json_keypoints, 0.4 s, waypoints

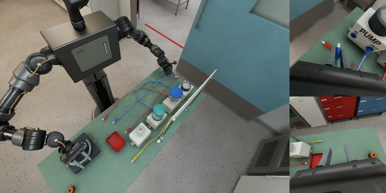R 546 -364 239, 73 17 -67, 23 -97 0, 40. L 354 591 78, 52 39 -76, 60 -80 -1, 16. Base. Camera 767 -183 1077, -35 36 -87, 64 77 6
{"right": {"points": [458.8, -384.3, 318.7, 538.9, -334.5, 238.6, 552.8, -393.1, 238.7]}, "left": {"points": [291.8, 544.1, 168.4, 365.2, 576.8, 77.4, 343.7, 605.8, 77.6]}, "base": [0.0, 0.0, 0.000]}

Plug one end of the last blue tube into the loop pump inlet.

{"right": {"points": [458.9, -384.6, 318.6, 539.0, -334.7, 238.5, 552.9, -393.4, 238.6]}, "left": {"points": [306.1, 578.9, 159.1, 383.6, 582.6, 67.0, 379.9, 602.7, 67.0]}, "base": [-0.1, 0.0, 0.000]}
